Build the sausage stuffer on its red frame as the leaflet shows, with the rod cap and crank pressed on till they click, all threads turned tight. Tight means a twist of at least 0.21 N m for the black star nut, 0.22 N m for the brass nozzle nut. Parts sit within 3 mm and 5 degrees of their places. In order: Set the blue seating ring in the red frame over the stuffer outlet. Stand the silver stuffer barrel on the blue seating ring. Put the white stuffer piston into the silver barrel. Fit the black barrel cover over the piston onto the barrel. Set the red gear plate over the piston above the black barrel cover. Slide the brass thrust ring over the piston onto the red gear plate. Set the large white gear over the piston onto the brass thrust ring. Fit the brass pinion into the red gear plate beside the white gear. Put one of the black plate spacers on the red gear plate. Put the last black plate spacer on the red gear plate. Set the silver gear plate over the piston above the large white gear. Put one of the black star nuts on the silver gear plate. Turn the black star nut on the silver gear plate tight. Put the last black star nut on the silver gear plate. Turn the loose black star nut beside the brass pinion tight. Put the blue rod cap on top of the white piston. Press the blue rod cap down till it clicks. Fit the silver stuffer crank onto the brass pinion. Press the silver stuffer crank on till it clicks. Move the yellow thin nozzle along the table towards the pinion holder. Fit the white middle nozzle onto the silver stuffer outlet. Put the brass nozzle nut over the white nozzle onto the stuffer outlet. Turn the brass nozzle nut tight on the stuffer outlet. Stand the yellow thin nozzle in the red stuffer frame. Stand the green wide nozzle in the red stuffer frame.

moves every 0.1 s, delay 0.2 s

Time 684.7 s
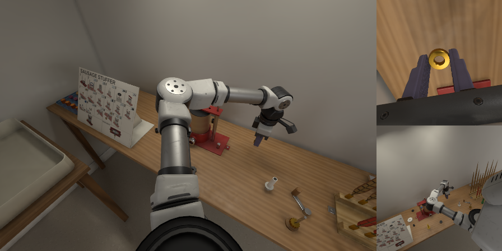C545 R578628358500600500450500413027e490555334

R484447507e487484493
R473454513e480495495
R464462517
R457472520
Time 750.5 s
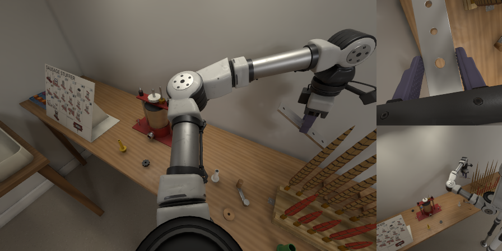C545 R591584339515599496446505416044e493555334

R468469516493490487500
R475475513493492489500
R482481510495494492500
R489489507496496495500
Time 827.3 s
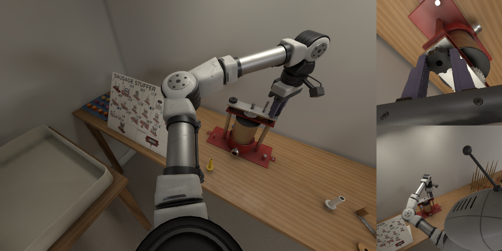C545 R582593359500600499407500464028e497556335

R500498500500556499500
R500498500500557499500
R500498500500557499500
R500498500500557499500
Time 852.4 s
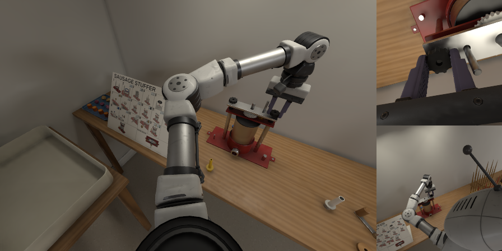C545 R582594359500600499419500558029e497557335

R500500500500535500500
R500500500500528500500
R500500500500512500500
hold
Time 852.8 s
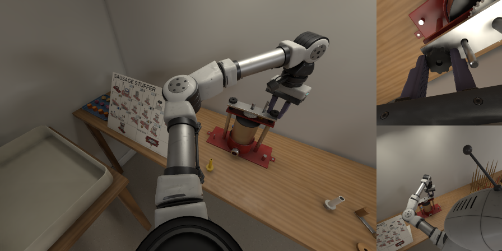C545 R582594359500600499441500581030e497558336

hold
R500500500500501500510
R500500500500501500509
hold
hold
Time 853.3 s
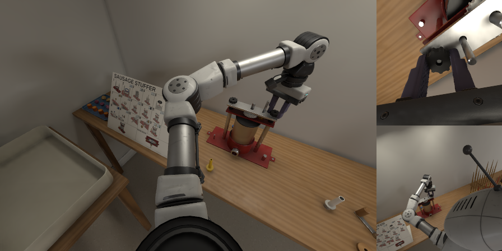C545 R582594359500600499444501583029e497558336

hold
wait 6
R500495500
R500489500
R500479500
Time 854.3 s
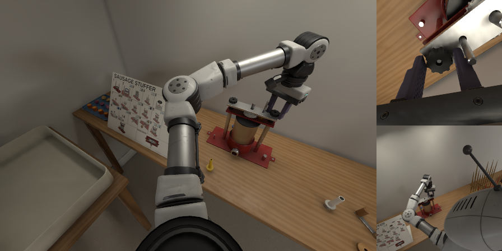C545 R582594359500600499445501583038e497558336

R500471500
R500464500
R500462499500500500503
R500468499
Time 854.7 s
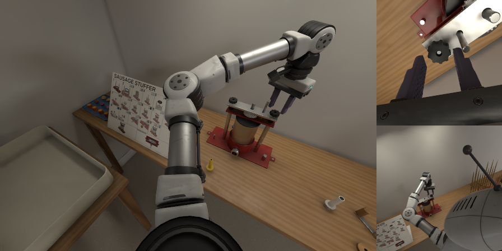C545 R582584359500600499445501583038e499552334

R500476500
R500485500
R500491500
hold
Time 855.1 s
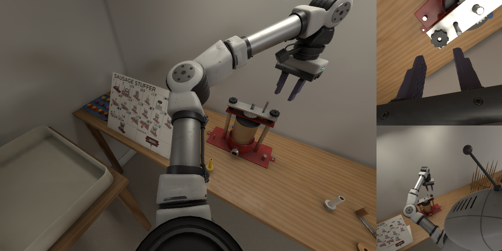C545 R582572359500600499445501583040e502547332

hold
hold
hold
hold
B500501497
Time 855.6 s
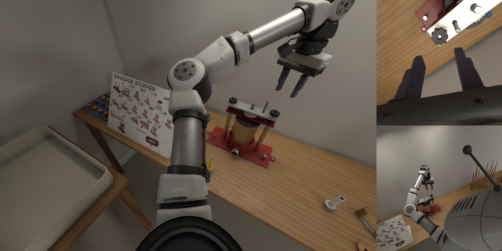C545 R582570359500600499445501583041e502546332

B501506487
B504513473
B506519458
B508525446
B509529437
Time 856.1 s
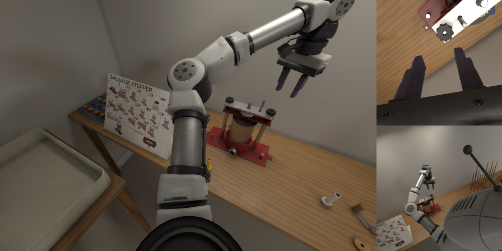C545 R582570359500600499445501583041e503546333

B510532430
B510533427
B510533426
B510532430
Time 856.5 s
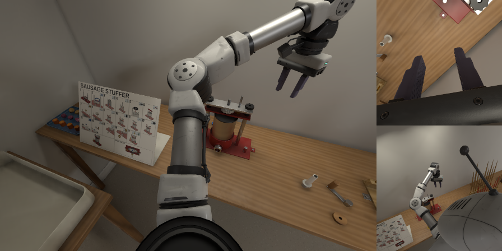C545 R582570359500600499445501583041e502546332

B509529436
B508525445
B506520455
B504514469
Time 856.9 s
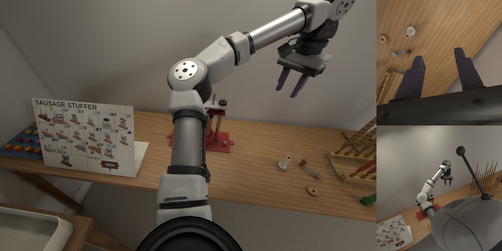C545 R582570359500600499445501583041e504546332

B502507484
hold
hold
hold
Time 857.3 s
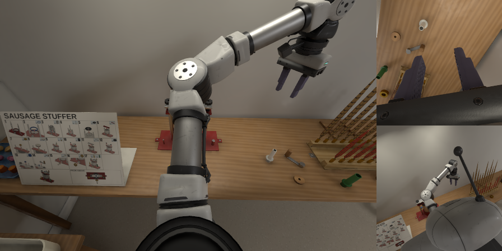C545 R582570359500600499445501583041e502546332

hold
R500499500
R499494500
R497488501500498500500
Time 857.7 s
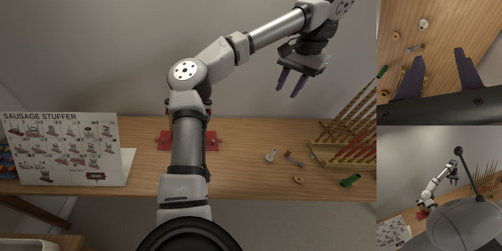C545 R582570359500600499445501583041e502546332

R489487505500492499500
R480491510499486498500
R470502515499479497500
R463512518498475497500
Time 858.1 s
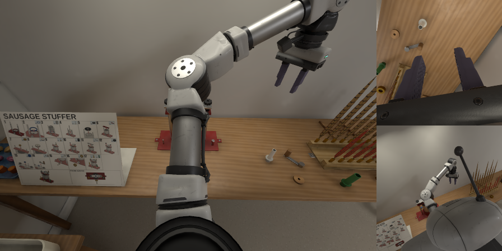C545 R578566361502600499436502577041e499544331

R459517520497472497500
R459518521497471497500
R459518520497471497500
R458518520497471497500
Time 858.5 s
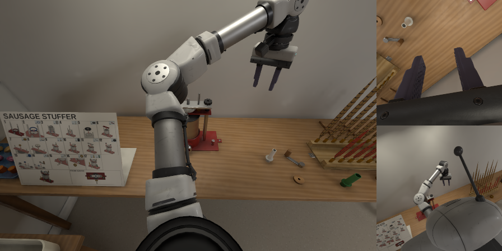C545 R562572369507600497412507547041e483548331

R458518520496471498500
R458518521496471498500
R459518520495472497500
R459518520495472497500
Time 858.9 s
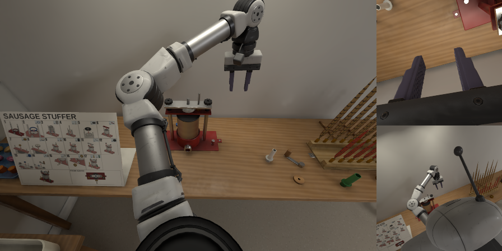C545 R546579377511599496401512511041e472552329

R459519520494471498500
R459518521494471498500
R459518520494472498500
R458518520494472498500
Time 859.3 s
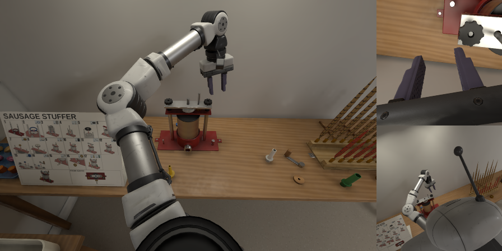C545 R527587387518598494408515464041e459558325

R458518520493472498500
R459518520493472498500
R459519520492472499500
R459521520492473499500
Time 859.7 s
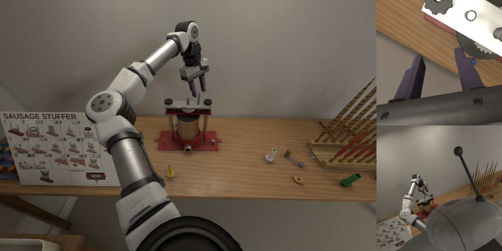C545 R509595395524597493430512429041e453562322

R463526518492475499500
R468532516493478499500
R477534512495484499500
R484533508497490500500
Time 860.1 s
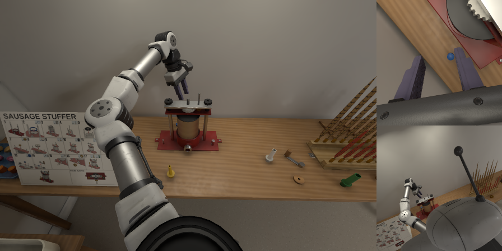C545 R494605403528595491461503408041e451567322

R490532505499494500500
R494533503499496500500
R497535501
R500535501500499500500
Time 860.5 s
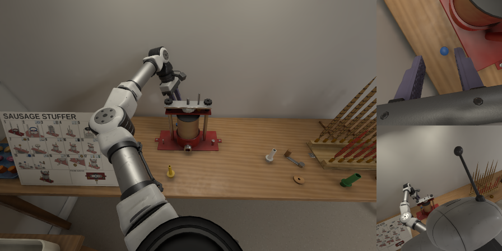C545 R489619405530595491471500404041e450574322

R500535500
R500534500
R500532500
R500529500
